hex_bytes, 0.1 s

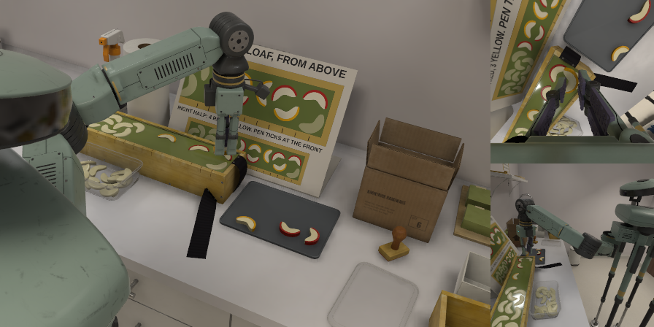R 1 594 929, 1 100 1, 15 1 -99, 20. Base. Camera 723, 4 57 82, 100 -8 0

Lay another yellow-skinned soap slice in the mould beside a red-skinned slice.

74A7DA84580D81B8B5DE4800800800
